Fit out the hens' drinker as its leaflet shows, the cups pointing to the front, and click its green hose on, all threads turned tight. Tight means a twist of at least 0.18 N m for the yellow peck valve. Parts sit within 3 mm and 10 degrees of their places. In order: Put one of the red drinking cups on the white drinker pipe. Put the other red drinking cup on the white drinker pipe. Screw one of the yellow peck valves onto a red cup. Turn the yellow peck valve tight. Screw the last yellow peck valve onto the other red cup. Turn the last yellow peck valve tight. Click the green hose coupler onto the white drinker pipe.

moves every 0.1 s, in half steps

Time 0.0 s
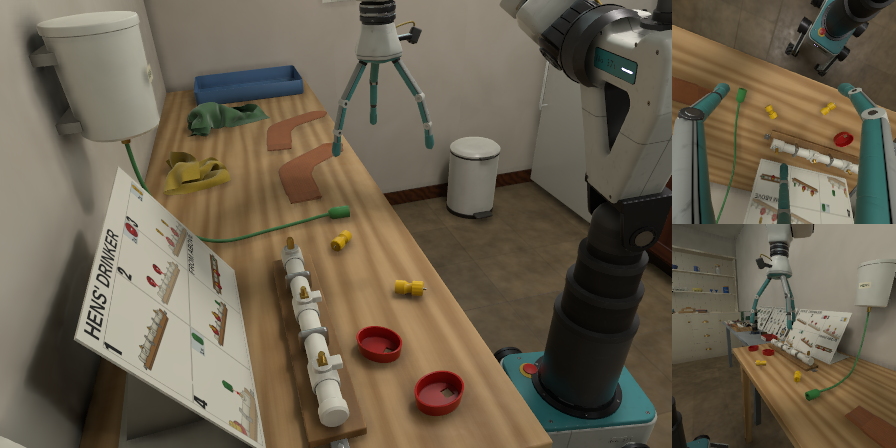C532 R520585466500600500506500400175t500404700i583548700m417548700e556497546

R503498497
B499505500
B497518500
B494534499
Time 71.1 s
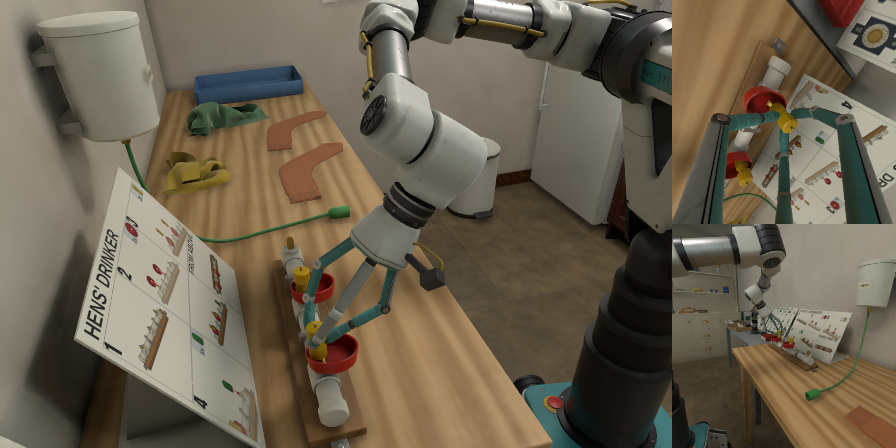C532 R492617372444582487420443483021t500486697i517509699m484509698e531528465

hold
hold
R503496497
R503494497
R504494499500502500500
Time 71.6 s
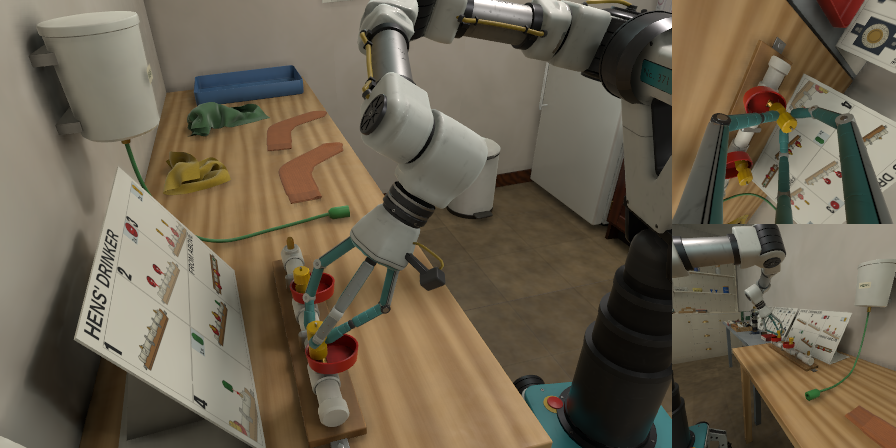C532 R492617372444582487420443483021t500486698i517509698m484509698e531527465

hold
R503500500499502501500t500506498i479493493m520494493
R501506499
R501510499
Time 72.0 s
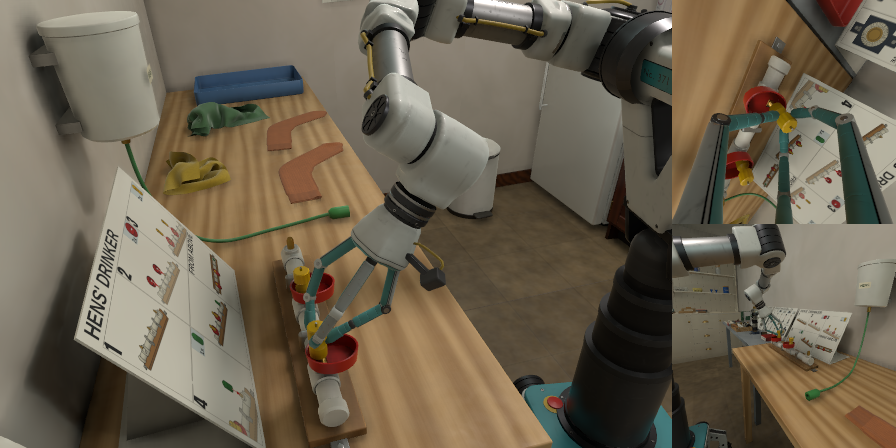C532 R492617372444582487420442484021t500486697i517509699m484509698e531527465

R501512499
R501514499
R501498499
hold
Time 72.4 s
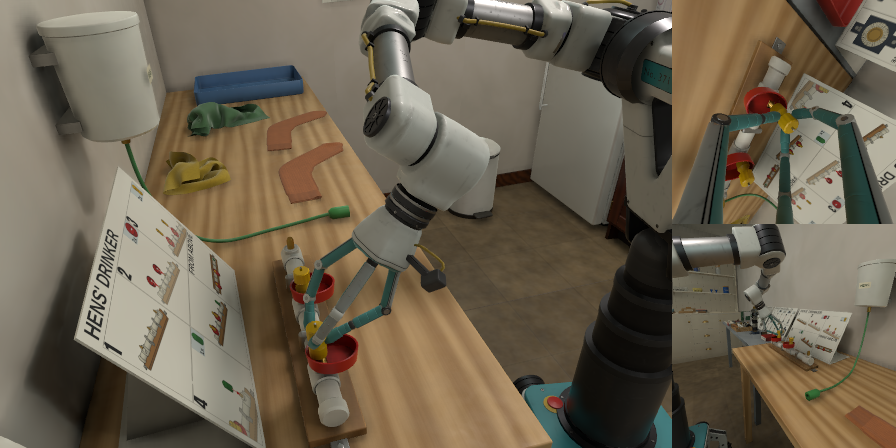C532 R493617372444581487420442484021t500487697i517510699m485511698e531528465

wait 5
R503500497
R503502497
hold
hold
R501502499
hold
R501500499
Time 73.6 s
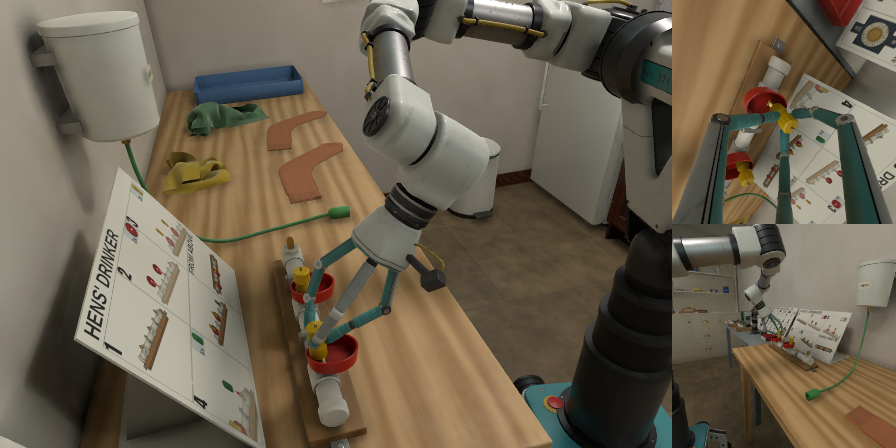C532 R493617372444582487420442484021t500487697i517510699m484510698e531528465

R504498499
R501498499
R503496497
R503496494
R502498496t500504499i478492492
R503500497
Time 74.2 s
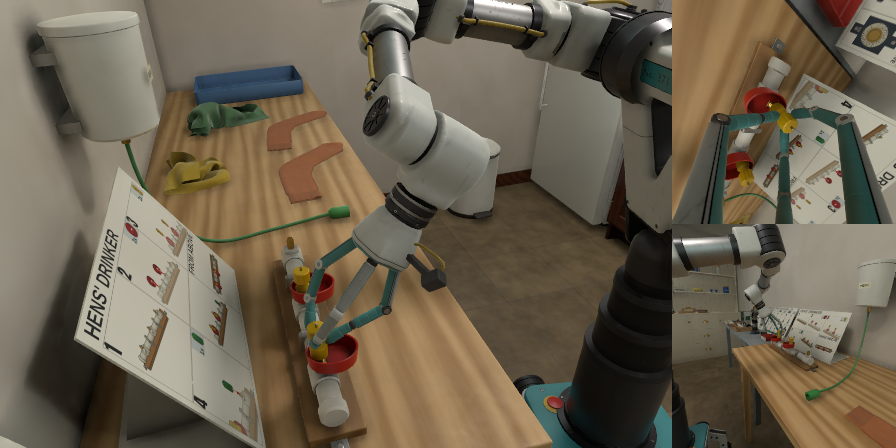C532 R493617371444582487420442484021t500486697i516509699m484510698e531527465

R501502499
R503504500
R501506499
R501504499
R500502500i479493493m521493493
R499500499
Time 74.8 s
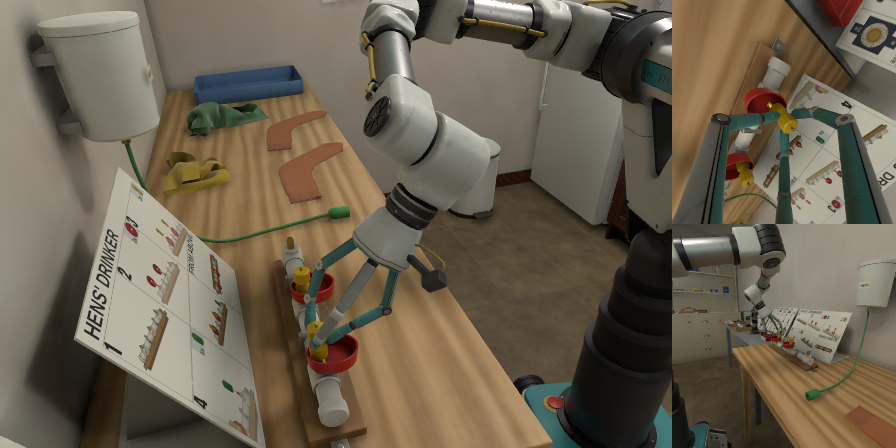C532 R493617371444581487420442484021t500487697i516510699m484510698e531528465

R497498500
R497498500
R497496503
R500498503
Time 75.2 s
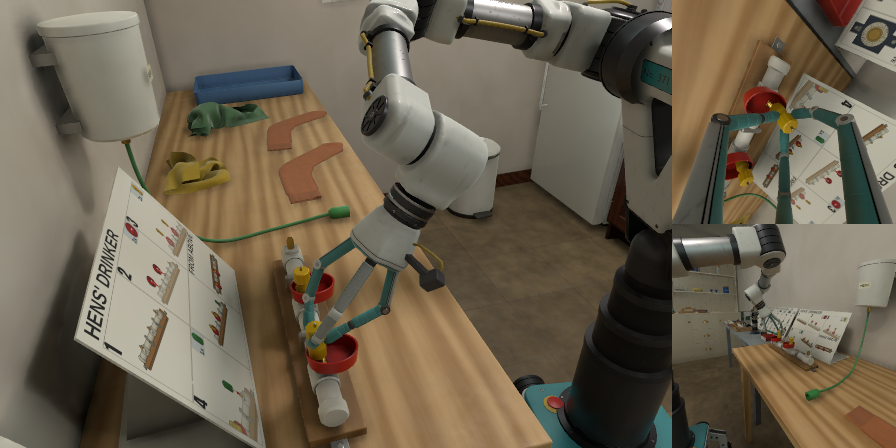C532 R492617372444582487420442484021t500486697i516510699m484510698e531528465

R503496500
R506494500i478492492
R506496500
R504500499i478493492
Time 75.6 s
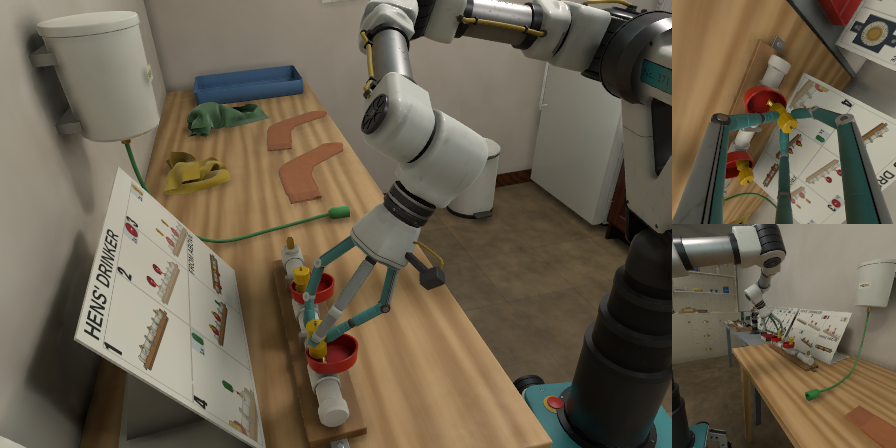C532 R492617372444582487420442484021t500486697i516509699m484510698e531527465

hold
R501504499
R503504497
R504506499
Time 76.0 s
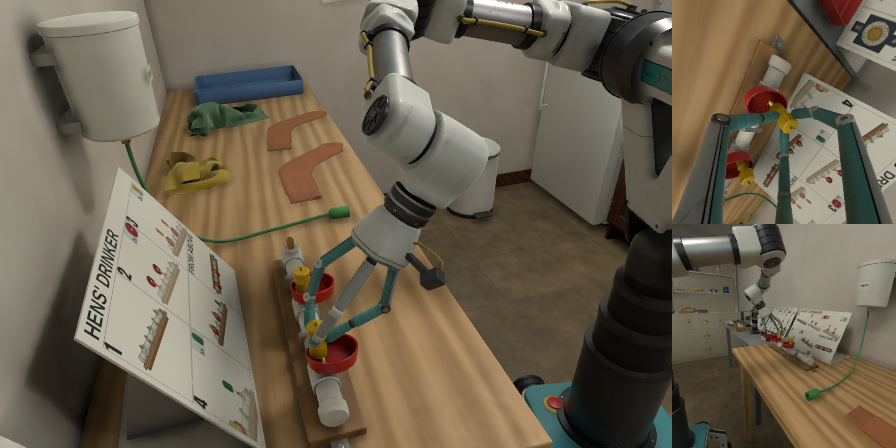C532 R492617372444582487420442484021t500486697i516509699m484510698e531528465

R501504499
Ri479493493m520493493
R503500497
R504500496
hold
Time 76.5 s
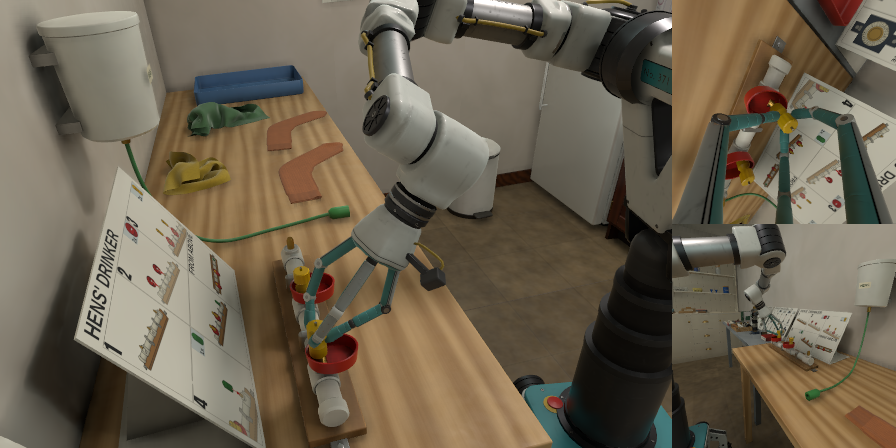C532 R493617372444582487420442484021t500487697i516510699m484510698e531528465

R507498496
R506496495
Ri479492492m521493493
R503496494
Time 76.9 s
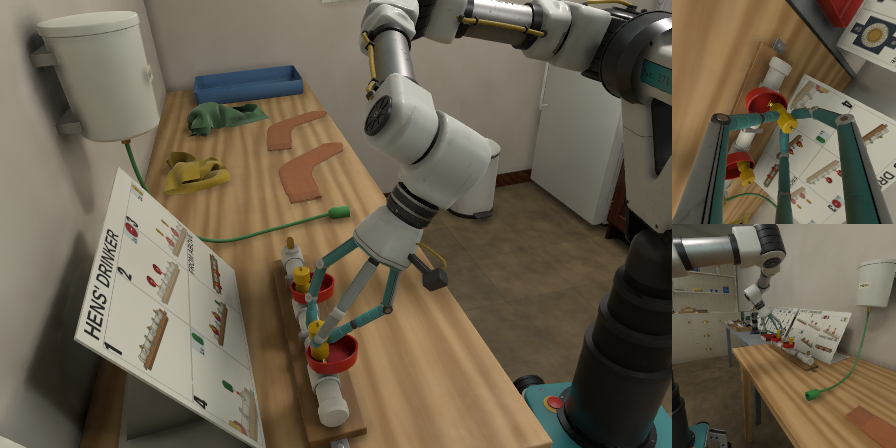C532 R493617372444582487420442484021t500486697i516509699m484510698e531527465

R502496493i478492492
Ri478493492
R502500496
R501504499i479493493
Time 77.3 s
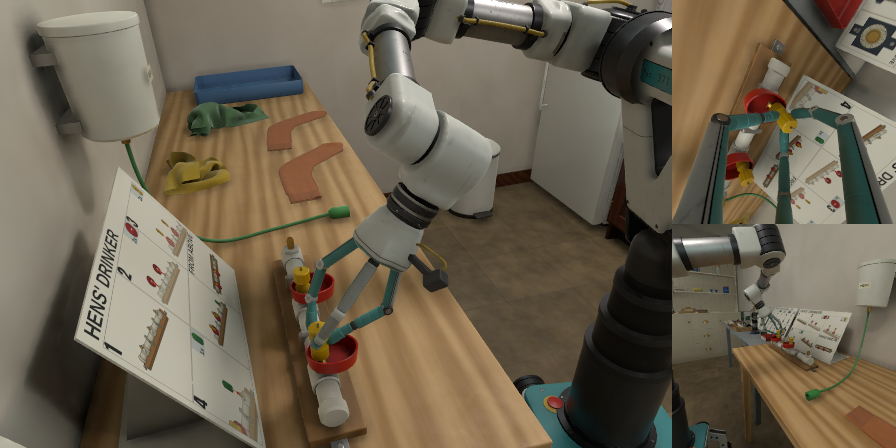C532 R493617371444582487420442484021t500486698i516509699m484509698e531527464

hold
R501504499
R500506500
R501504501
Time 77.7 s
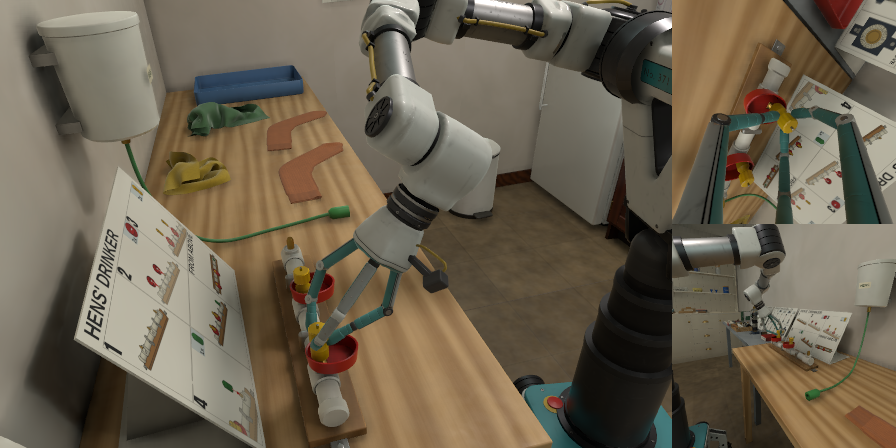C532 R493617371444581487420442484021t500487697i517509699m485510698e531528464

R499500501
R497500500
R496500498
R496498498
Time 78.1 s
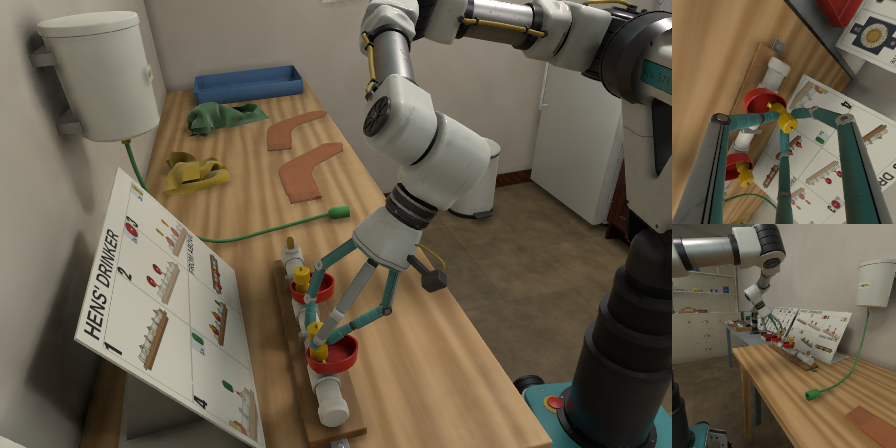C532 R493617371444582487420442484021t500487697i517509699m485510698e531528465

R497498500
R499496499
R500494500
R500496500
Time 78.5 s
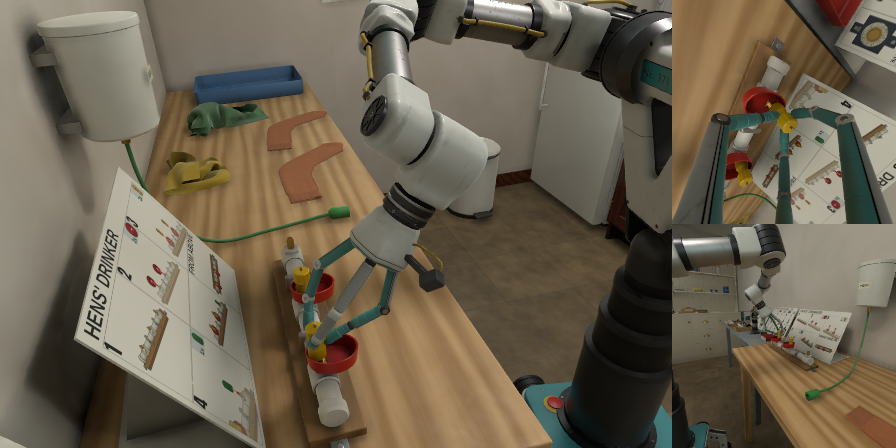C532 R492617371444582487420442484021t500486697i517509699m484510698e531528465

R500500500t500504499i478493492
hold
R501504499
R501504499
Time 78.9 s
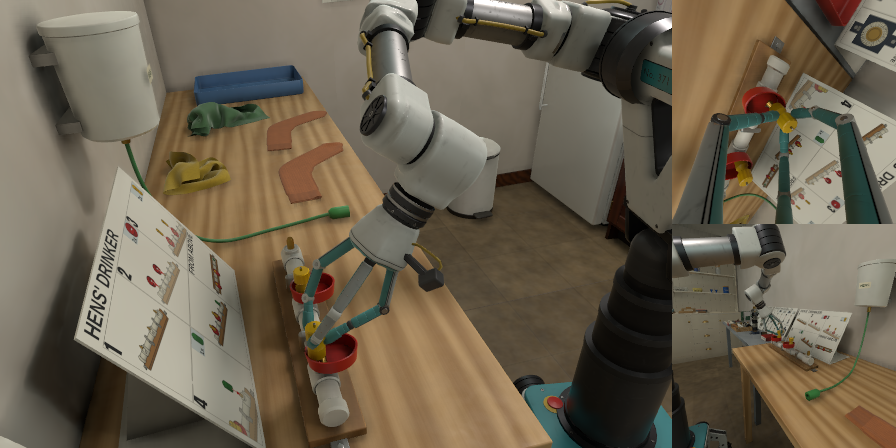C532 R492617372444582487420442484021t500486697i516509699m484509698e531528465

hold
R503504497
R500502497
R500500500
R501500501
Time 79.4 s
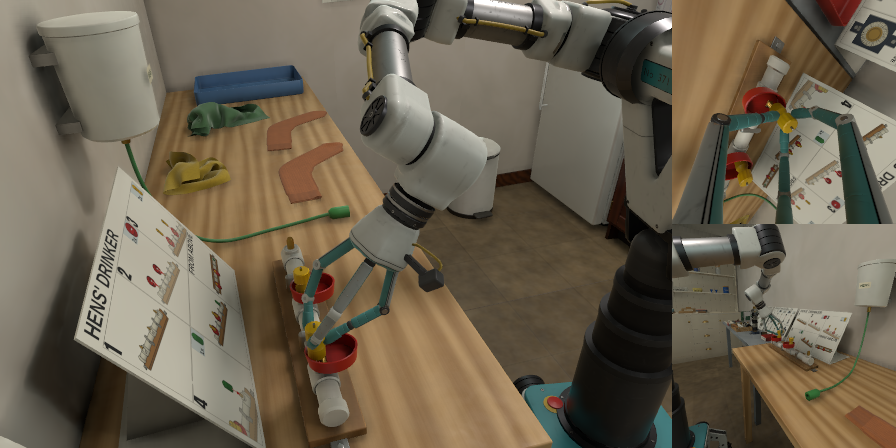C532 R492617372444582487420442484021t500486697i516509699m484510698e531528465

R501498501
R501496501
R503498503
R503496503
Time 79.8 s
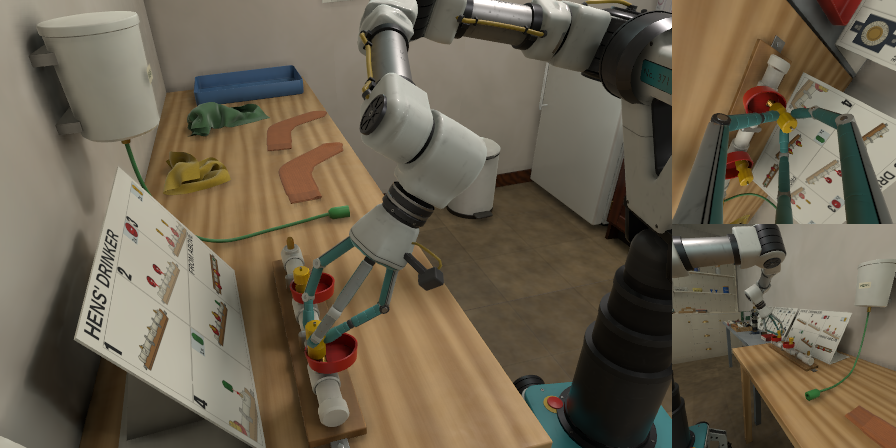C532 R492617372444582487420442484021t500486698i516509699m484509698e531528465

R504496502
hold
R504500499
R501502499
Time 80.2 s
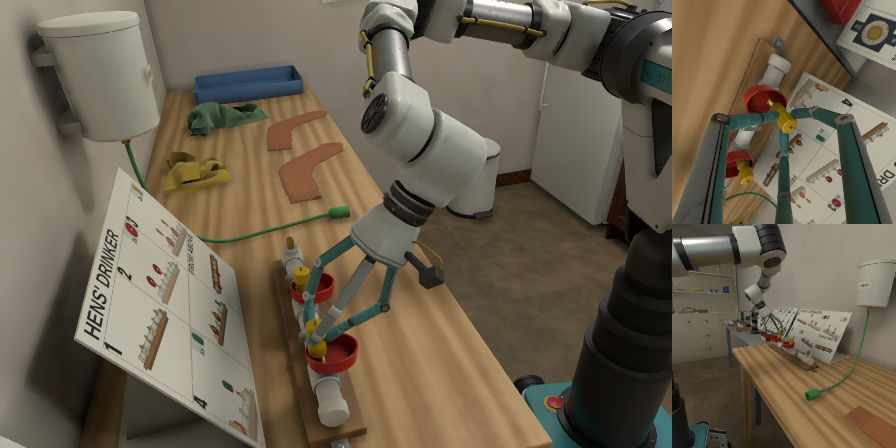C532 R492617372444582487420442484022t500486698i516509699m484509698e531527466

R501504499
R501504499
hold
R503504497
Rm520494493
R504500496
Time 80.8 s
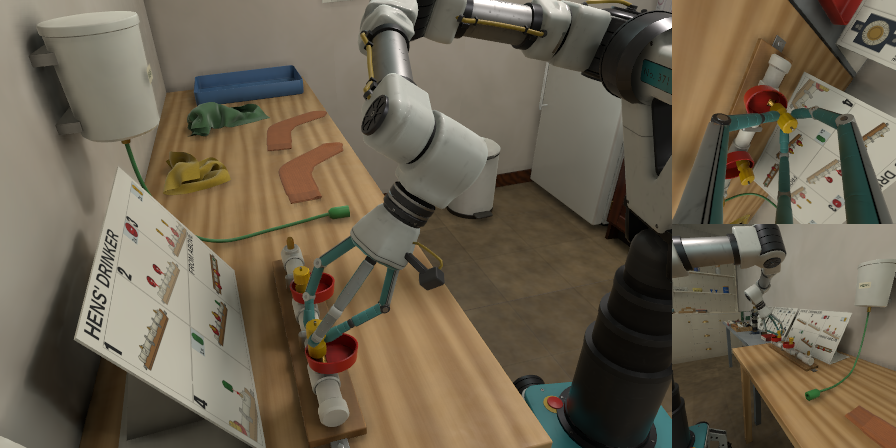C532 R492617372444581487420442484021t500486697i516510699m484510698e531528466

R506500497
R504498499
R509496498
R507498496
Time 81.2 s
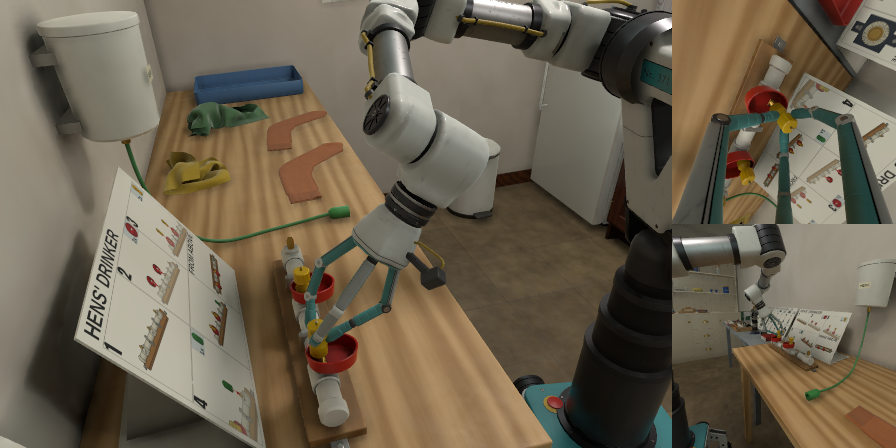C532 R493617372444582487420442484022t500486698i516509699m484509698e531528466

Rm521493493
R504496496
hold
R503498497
R503500497
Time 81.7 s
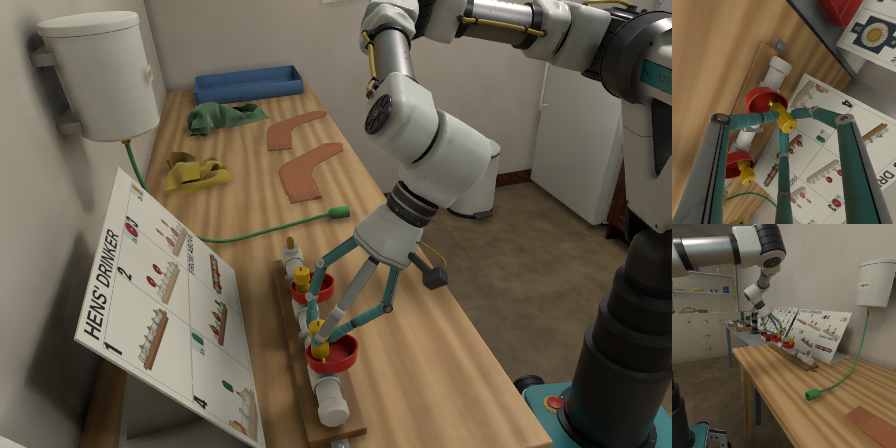C532 R493617372444582487420442484021t500486698i516509699m484509698e531527465

R503502497
R501504499
R501504499
R501506499m521494493
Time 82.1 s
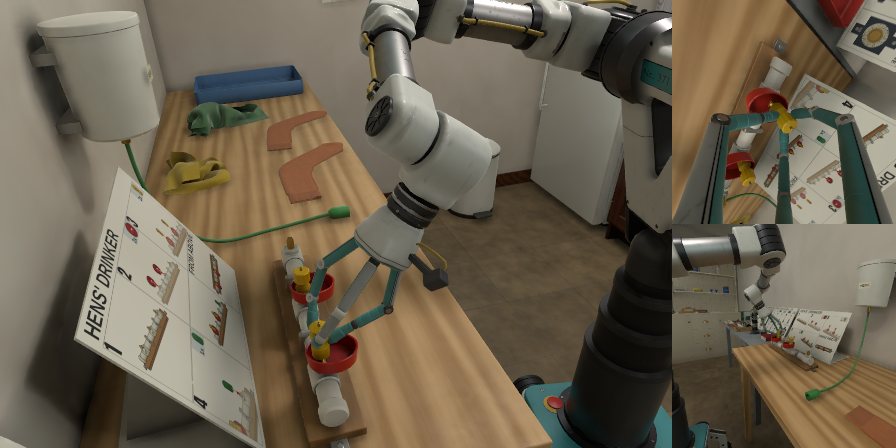C532 R493618372444582487420442484021t500486698i516509699m484509698e531528465

hold
R501502499
R501502499
R501504499
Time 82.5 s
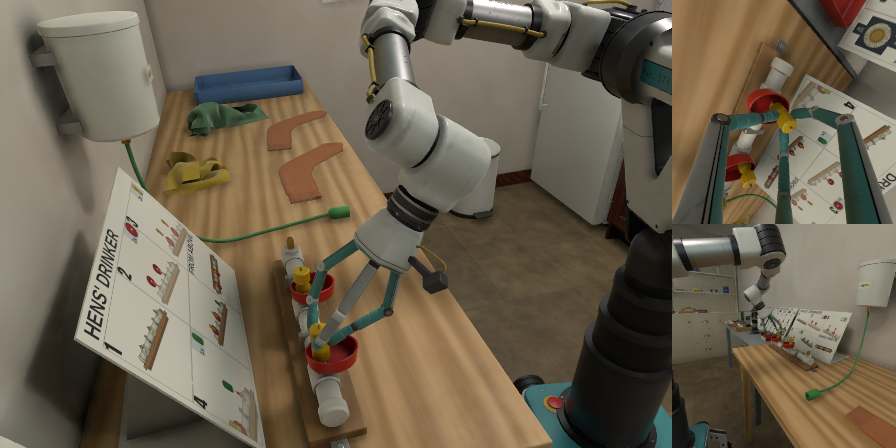C532 R493618372444582487420442484022t500486698i516509699m484509698e530528465

R501504499
R501504499500502497500
R501504499
R501504499
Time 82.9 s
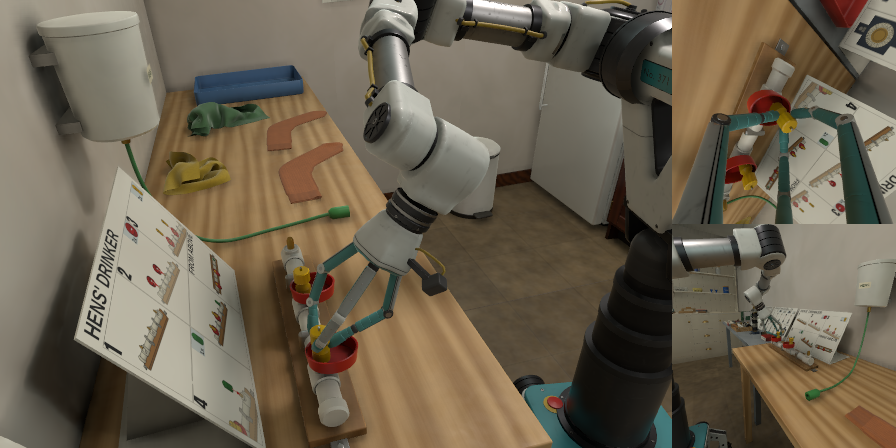C532 R493619372445582487419443484022t500486698i517509699m485509698e530529465

R503504500500500500500i478494492m520494493
R503504500
R501506499
R501506499501500499500
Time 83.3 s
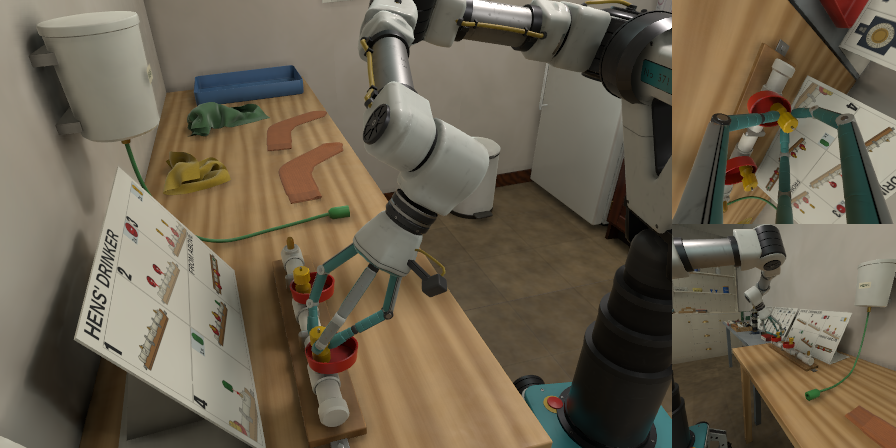C532 R493620372445582487419443484021t500487697i517510699m485510698e530529465

R501506499
hold
R501504499501500499500
hold
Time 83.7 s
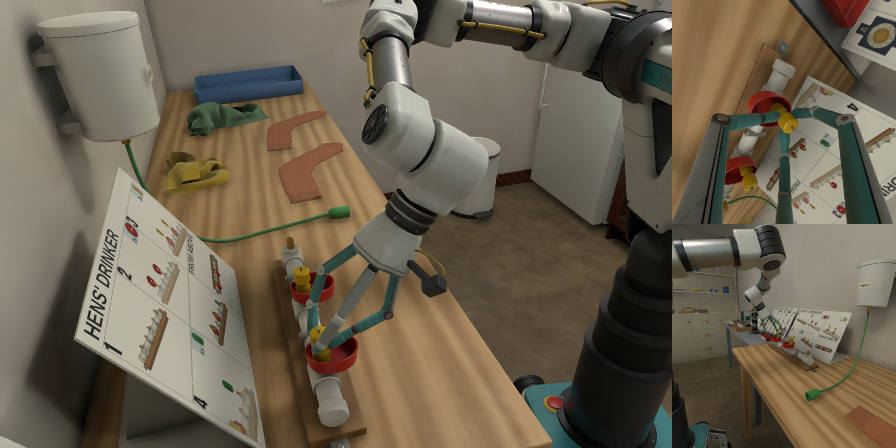C532 R493620372445583487419444484021t500487697i517510699m485510698e530529465

hold
R501498499500500500500
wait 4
Rt500502499i487496496m512496496
R501500499499502501500t500501500i498499500m502499500
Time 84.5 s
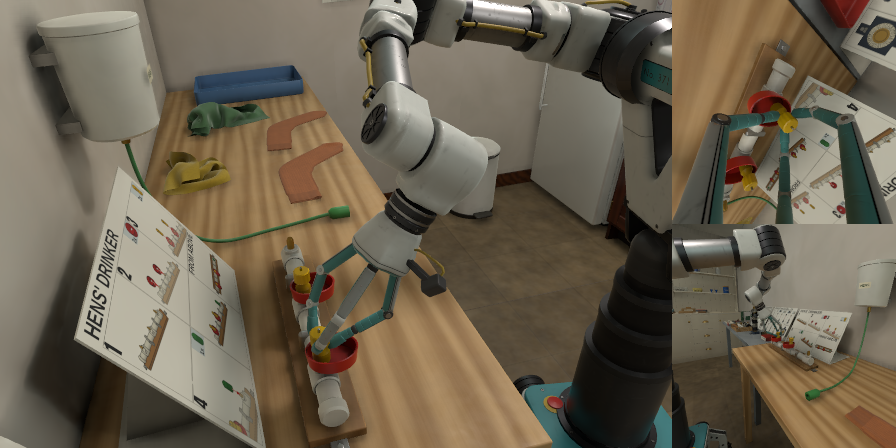C532 R493620372445583487419444484022t500486697i517510699m485510698e530529465

R501500499497504500500t500499500i501500500m499500500
Rt500498500i501501500m499501500
R501500499497504500500t500498500i501501500m499501500
R501498499499502499500t500497500i501502500m498501500
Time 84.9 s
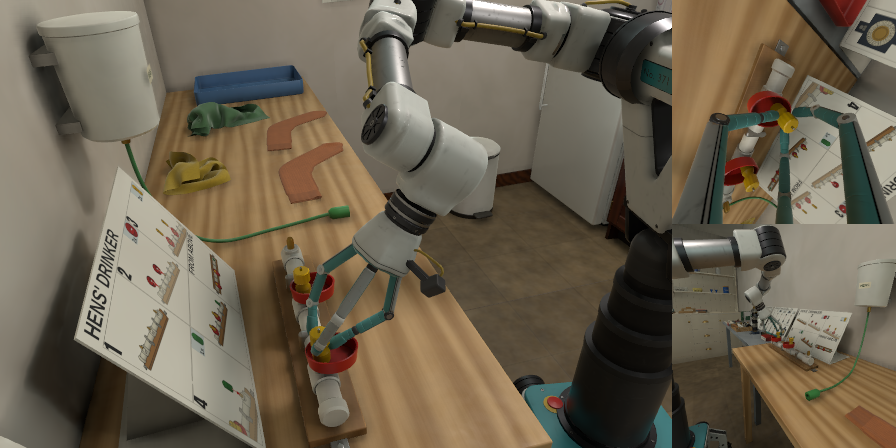C532 R493620372445583487419444486026t500485697i520510699m483511699e530529465

R500496497506496489500t500490501i506504500m494503500
R494492497515486478500t500490501
R487488495524472461500t500492501i503502500m495502500
R483484494530460447500t500497501m498501501
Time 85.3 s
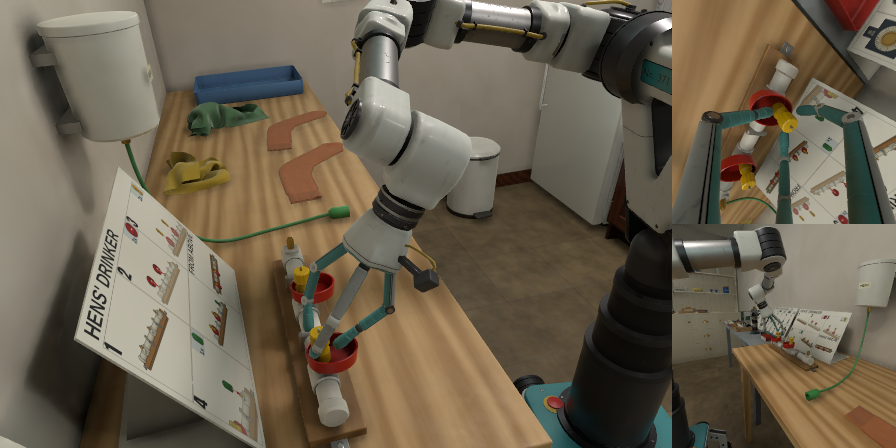C532 R493620372454588490414453478042t500474698i525514699m477514699e530531465

R481482491532448438500
R483484491528440436500t500501501i498499501m501499501
R489488491519444444500t500507500i493496500m506496500
R495492494513456458500t500511500i490494500m510494500
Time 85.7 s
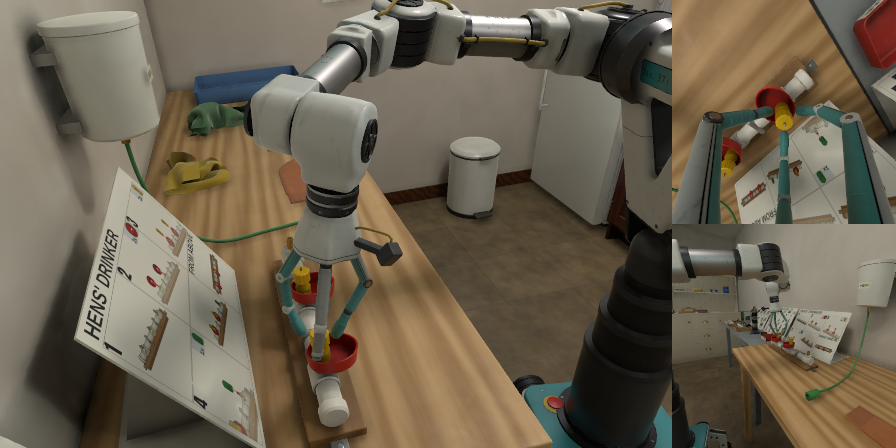C532 R492618372489599498415489448038t500475700i522513700m478513700e529538457

R499494496507472475500t500504499i495497498m505497498
Rt500501500i499499500m501499500
Rt500502500i498499500m502499500
Rt500508498i491495498m509495498
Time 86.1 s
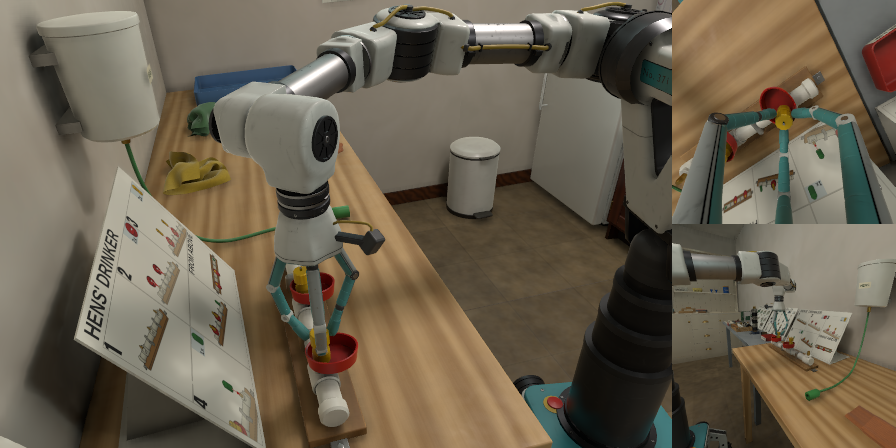C532 R492618371500600500422500438026t500481699i517510699m483510699e530541453

R503498497t500512496i485491495m515491495
Rt500512496i485491494m515491494
R501498499501526501500
R501498499501572501500
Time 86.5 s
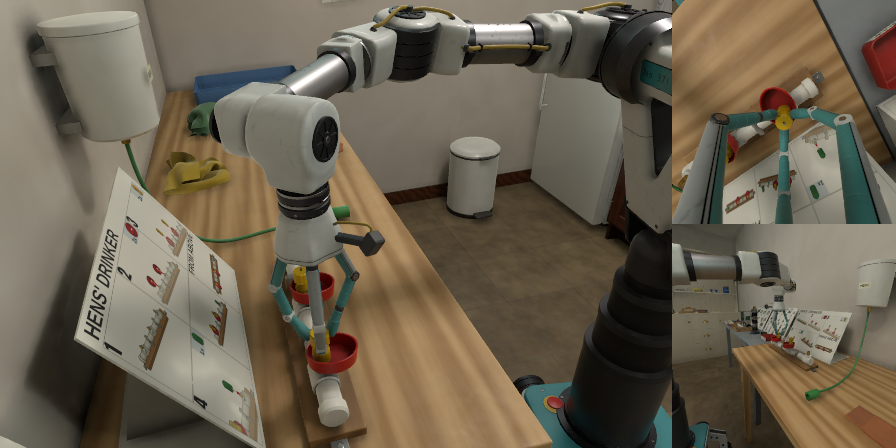C532 R492618371500600500418500443022t500483699i515508699m485509699e530541452

R501498499500614500500i485492495
R501498499500640500500
R501498499499650501500
R501498499501652501500
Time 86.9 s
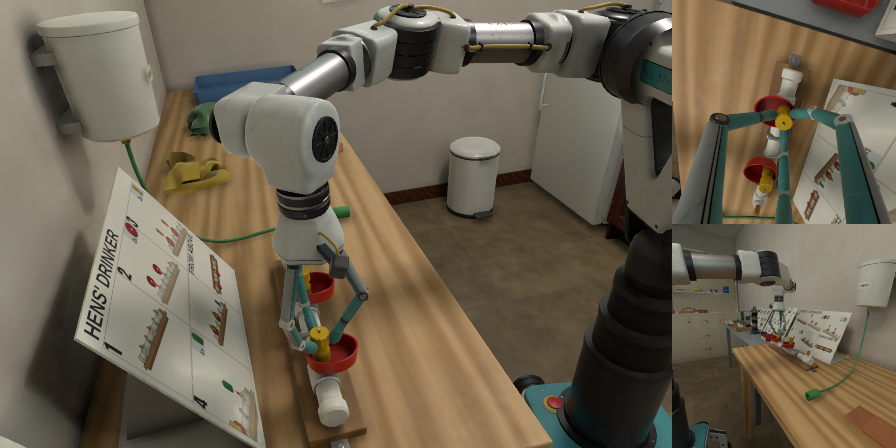C532 R492618371500600500401500515022t500483699i515508699m485509699e530540452

R501498499500654500500t500513496i483492494m516490494
R501498499500654500500
R501498499499654501500
R501498499501654501500
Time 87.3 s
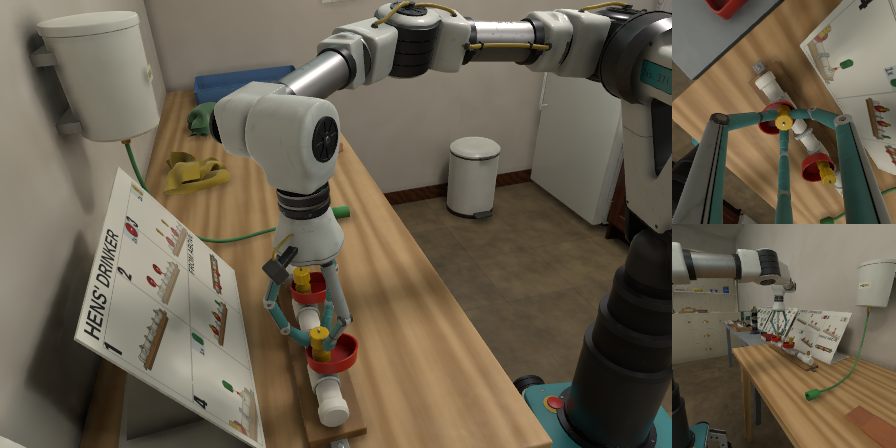C532 R492618371500600500447500585022t500483699i515509699m485509699e530539452

R501498499501654501500e503488492
R501498499500654500500
R501498499500654500500
R501498499500654500500
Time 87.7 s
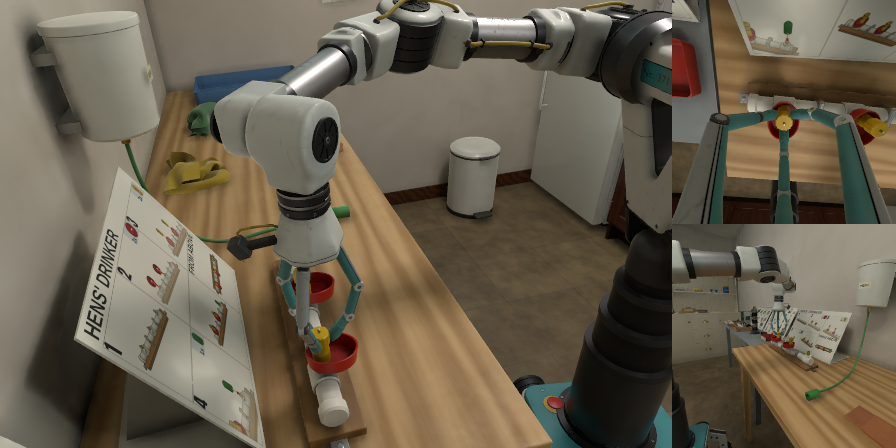C532 R492618371500600500529500596022t500483699i515509699m485509699e531537452

R501498499500654500500
R501498499501654501500
R501498499501654501500
R501498499500654500500
